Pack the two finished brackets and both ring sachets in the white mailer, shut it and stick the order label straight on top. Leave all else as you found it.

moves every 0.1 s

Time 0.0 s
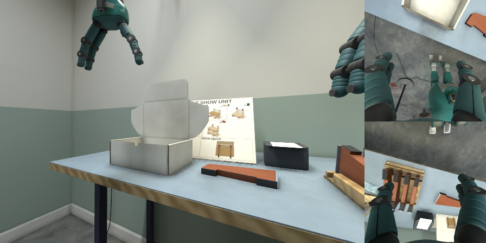C500 R567489292500600501401500516126t500425646i512574647m488574647e628444249 L455462342500600499599500485126t500575645i512426647m488426647e407425290

Rt500501500i500499500m500499500 Lt500499500i500501500m500501500
R498502500500496500500t500509500i500491500m500491500 L495502497t500491500i500509500m500509500
R496505500500490500500t500512500i500488500m500488500 L486505492500501500500t500488500i500512500m500512500
R493510499500483500500t500511500i500489500m500489500 L474508486500503500500t500489500i500511500m500511500
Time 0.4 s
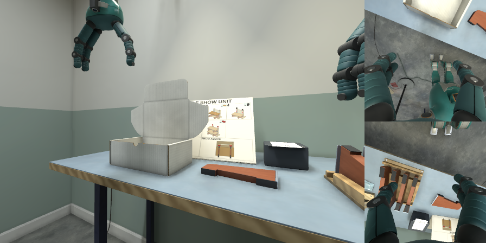C500 R566491292500600501400500505112t500435646i512563647m488563647e628444250 L451464339500600500599500484112t500565646i512436647m488436647e403426288

R490514499500476500500t500508499i500490499m500490499 L465511481500504500500t500492500i500511500m500511500
R487516499500471500500t500507500i500490500m500490500 L458513477500504500500t500493500i500510500m500510500e460522479
R487517499500468500500t500506500i500496500m500496500 L454514474500505500500t500494500i500504500m500504500e459527476
R487517499500468500500 L455514475500505500500t500494500i500504500m500504500e463528475
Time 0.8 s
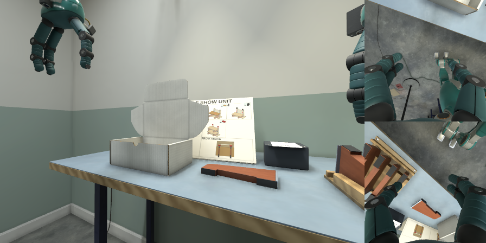C500 R561498291500600501408500461095t500443646i512555647m488555647e626447254 L433469329500600500597500477094t500557646i512445647m488445647e387434279

R487517499500468500500t500502501i500494500m500494500 L459513477500504500500t500501500i500503500m500503500
R487517499499468500500t500499500i500498500m500498500e495505513 L467510482500503500500t500492501i500511500m500511500
R487518499499468500500t500501500i500501500m500501500e494506514 L477508487499502501500t500498500i500501500m500501500
R487517499500469500500t500511500i500493500m500493500e494507514 L487504492499501501500t500491500i500506500m500506500
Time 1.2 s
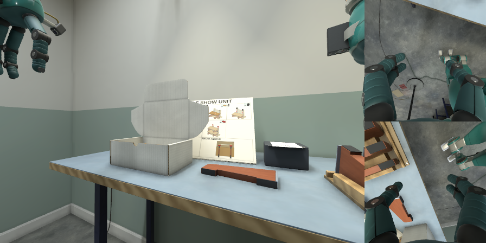C500 R555506290500600500437500423092t500444646i512553647m488553647e624450260 L420474321500600500596500473083t500552646i512451647m488451647e376443269

R489516499500471500500t500503500i500500499m500500499e495507512 L495502497t500501499i500496500m500496500
R491513499500476501500t500506500i500494500m500494500 Lt500502499
R493510499500483500500t500496499i500503500m500503500
R496505500500490500500t500497499
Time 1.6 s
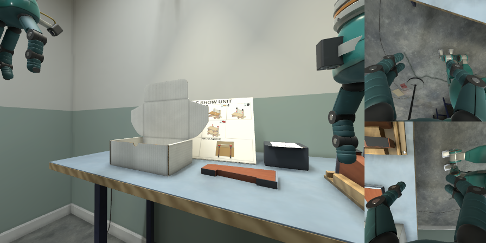C500 R551511290500600500464500407084t500449646i512550647m488550647e622453265 L419474321500600500596500473087t500553646i512448647m488448647e375444268

hold
hold
hold
B503501498
B511505494
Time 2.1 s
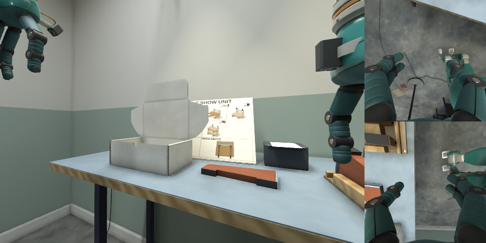C500 R551511290500600500466500406088t500446645i512552647m488552647e622453266 L419474321500600500596500473088t500553645i512448647m488448647e376444269

B521510489
R499501503 B532514484
B541518480
B549521476
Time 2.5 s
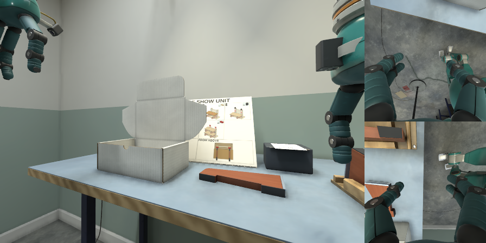C500 R551511290500600500466500406088t500446645i512552647m488552647e622453266 L419474321500600500596500473088t500553645i512448647m488448647e375444268

B554523472
B558524470
B560525470
B559525470
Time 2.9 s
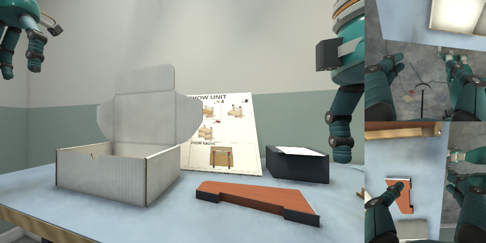C500 R551511290500600500466500406088t500446645i512552647m488552647e622453265 L420474321500600500596500473088t500553645i512448647m488448647e376444268

B556524471
B551522473
B545520477
B537516481
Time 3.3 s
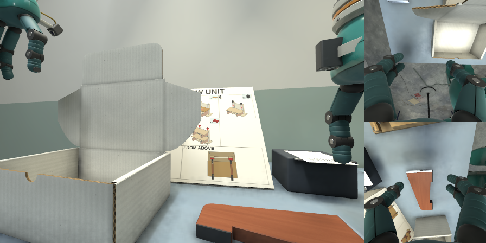C500 R551511290500600500466500406088t500446645i512552647m488552647e622453265 L419474321500600500596500473088t500553645i512448647m488448647e376444268

B528512485
B518508490
B508504496
hold
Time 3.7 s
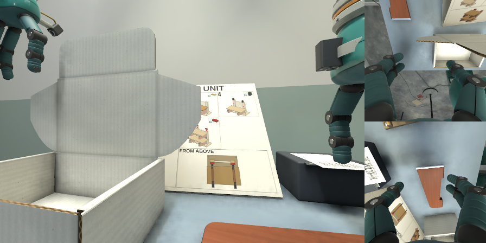C500 R551511290500600500466500406088t500446645i512552647m488552647e622453265 L419474321500600499596500473088t500553645i512448647m488448647e376444268

hold
hold
hold
hold
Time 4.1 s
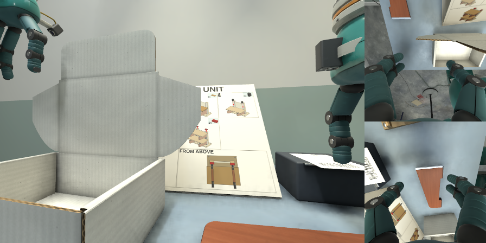C500 R551511290500600500466500406088t500446645i512552647m488552647e622453265 L420474321500600500596500473088t500553645i512448647m488448647e376444268

hold
hold
R488504501 L489503505
R476509502500499500500 L477506512
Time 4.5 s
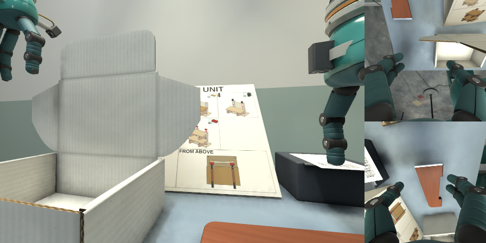C500 R547513290500600500466500406088t500446645i512552647m488552647e620453267 L416475322500600500596500473088t500553645i512448647m488448647e375444268

R468519503500498500500 L463509518
R468528503 L454511523
R479529502500499500500 L452514528
R492524501 L456516534
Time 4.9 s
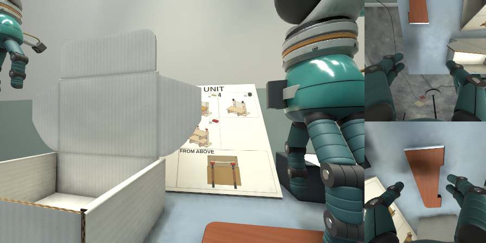C500 R537522291500600500468500405088t500446645i512552647m488552647e611459279 L399479331500600499596499473088t500553645i512448647m488448647e374447267

R498514500 L474520543
L495525551
R501501500 L510527554
L518527554
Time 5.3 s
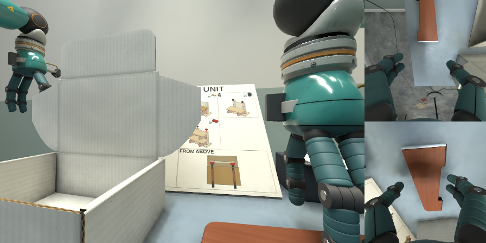C500 R536526291500600500468500405088t500446645i512552647m488552647e610461280 L395491354500600499596500473088t500553645i512448647m488448647e382446280

L521528553
L521531549
L517538539
L512544527e521517522
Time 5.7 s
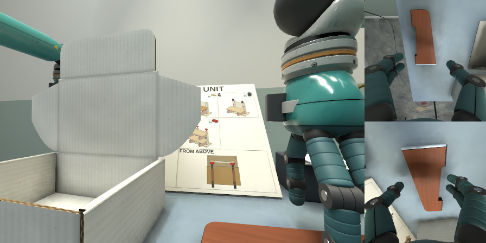C500 R536526291500600500468500405088t500446645i512552647m488552647e610461280 L401506373500600499596500473088t500553645i512448647m488448647e397451298

L507548514e508516510
L503546505
L501538501
L501526501
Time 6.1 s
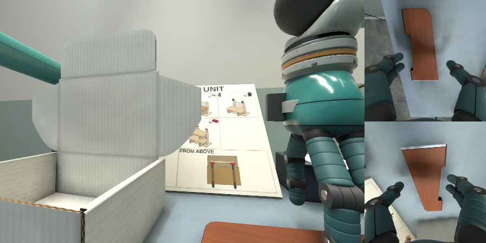C500 R536526291500600500468500405088t500446645i512552647m488552647e610461280 L402524376500600500596500473088t500553645i512448647m488448647e399458302

L501513500
hold
L500500500
hold
hold
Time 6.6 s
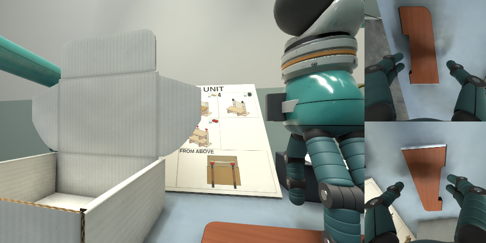C500 R536526291500600500468500405088t500446645i512552647m488552647e610461280 L403526376500600500596500473088t500553645i512448647m488448647e398459302

L499502499
L499504498
L498505498500499500500
L499505498
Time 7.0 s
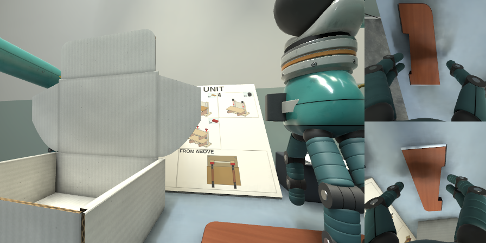C500 R536526291500600500468500405088t500446645i512552647m488552647e610461280 L402528375500600500597500474088t500553645i512448647m488448647e397459301

L499505498500499500500
L499505498500498500500
L498505498
L498505497500499500500
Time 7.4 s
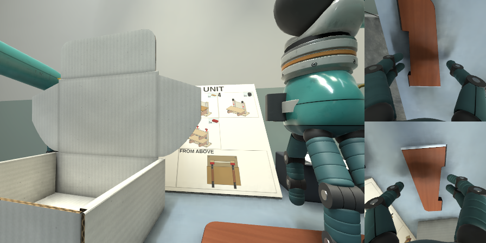C500 R536526291500600500468500405088t500446645i512552647m488552647e610461280 L402530374500600500597500476088t500553645i512448647m488448647e396460301

L499505498
L500506499
L500506500
L500506500
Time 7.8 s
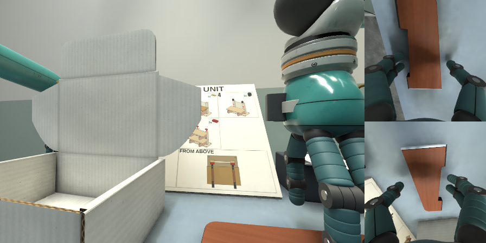C500 R536526291500600500468500405088t500446645i512552647m488552647e610461280 L401532374500600500597500476088t500553645i512448647m488448647e396461300

L500505500
L500505500
L500506500
L500506500
